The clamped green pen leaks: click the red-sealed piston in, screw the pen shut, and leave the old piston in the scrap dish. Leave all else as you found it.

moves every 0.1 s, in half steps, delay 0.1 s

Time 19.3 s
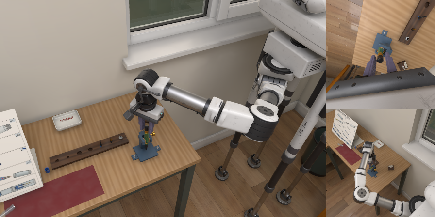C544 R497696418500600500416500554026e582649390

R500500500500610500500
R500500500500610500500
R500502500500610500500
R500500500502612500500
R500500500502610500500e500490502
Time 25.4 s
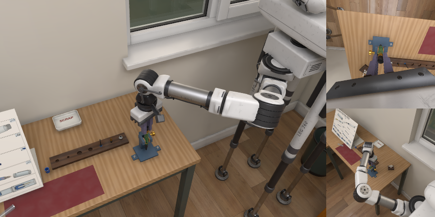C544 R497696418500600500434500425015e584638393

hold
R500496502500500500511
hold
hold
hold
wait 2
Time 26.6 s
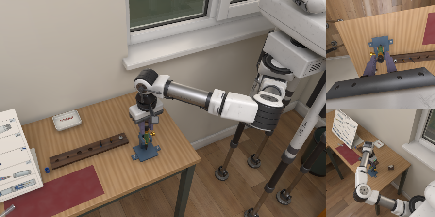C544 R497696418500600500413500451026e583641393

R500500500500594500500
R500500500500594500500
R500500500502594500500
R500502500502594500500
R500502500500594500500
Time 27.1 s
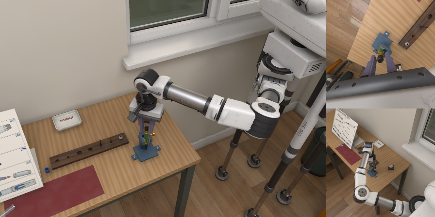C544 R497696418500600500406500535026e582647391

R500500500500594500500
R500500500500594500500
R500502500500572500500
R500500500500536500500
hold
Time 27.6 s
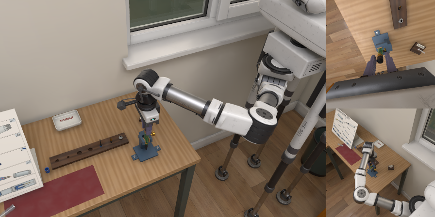C544 R497697418500600500461500592026e581652390

hold
hold
R500500500500500500474
hold
hold
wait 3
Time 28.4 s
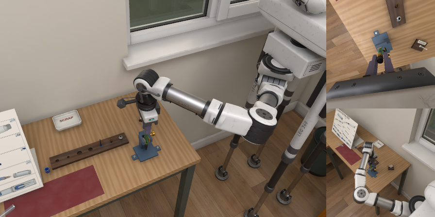C544 R497696418500600500465500594016e581652390

hold
hold
R498500502500478500500
R498500502500442500500
R498500502500416500500
R500500500500406500500
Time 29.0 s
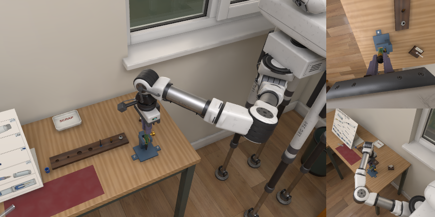C544 R497696418500600500441500581015e581651390

R500500500500404500500e504486501
R500500500498404500500
R500498502498404500500
R500498502500404500500
R500498500500406500500
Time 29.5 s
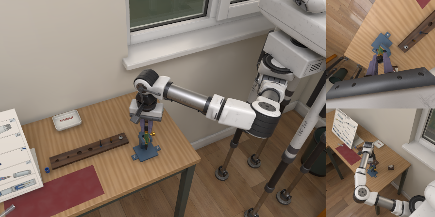C544 R497696418500600500400500505015e582646391

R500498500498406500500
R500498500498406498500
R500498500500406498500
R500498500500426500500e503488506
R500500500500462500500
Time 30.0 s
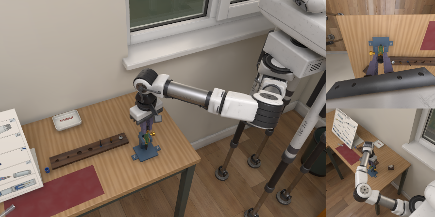C544 R497696418500600500434500425015e583639393

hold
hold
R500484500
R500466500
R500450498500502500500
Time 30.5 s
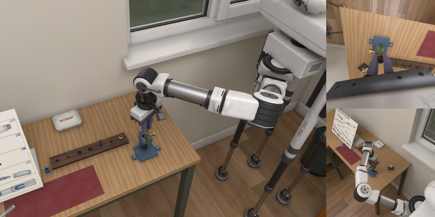C544 R496694418500600500437500422015e583638394

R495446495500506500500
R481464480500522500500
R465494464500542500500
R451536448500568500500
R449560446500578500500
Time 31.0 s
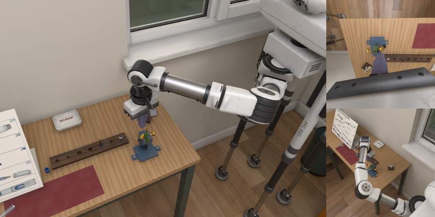C544 R491686413500600500421500438000e580637396

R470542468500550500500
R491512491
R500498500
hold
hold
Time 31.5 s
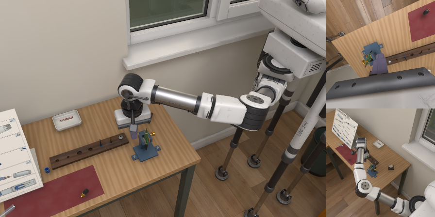C544 R486693407500600500407500464000e575644396

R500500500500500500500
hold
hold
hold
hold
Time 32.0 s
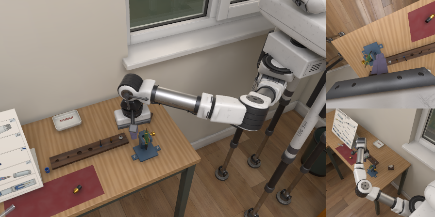C544 R486693407500600500407500464000e575644396

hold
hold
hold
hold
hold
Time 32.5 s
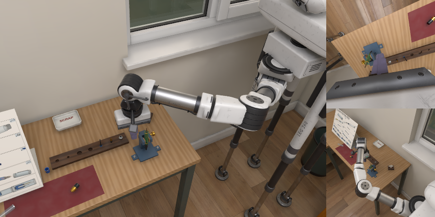C544 R486693407500600500407500464000e575644396

hold
hold
B501501500
B504505500
B510512500
B516519500
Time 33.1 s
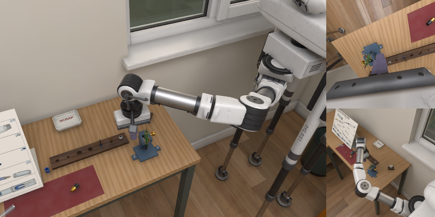C544 R486693406500600500407500464000e575644395

B521524500
B525529500
B529534500
B532537500
B533540500
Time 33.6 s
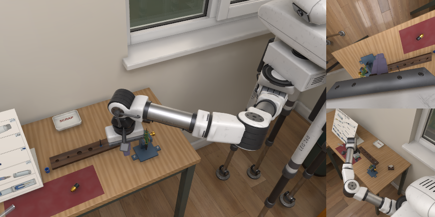C544 R481693386500600500407500464000e570644377

B534541500
B535541500
B535540500
B534539500
B531536499
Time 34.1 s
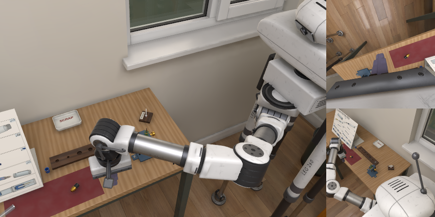C544 R474693358501600500407500464000e563644350

B527532500
B523528500
B519523500
B514516500
B508510500
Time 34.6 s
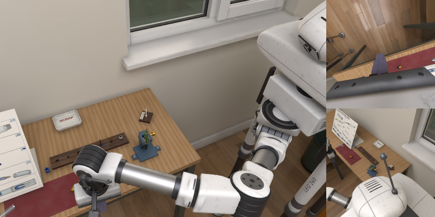C544 R469693338501600500407501464000e558644327

hold
hold
hold
hold
hold
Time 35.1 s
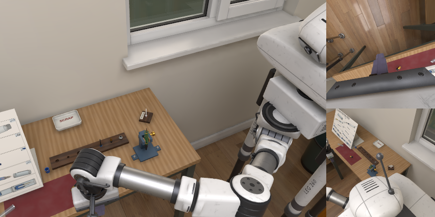C544 R469693337500600500407500464000e558644326

hold
hold
R491508511494506503540
R479520525489516506500
R461536545477530511500
R444550564466542515500
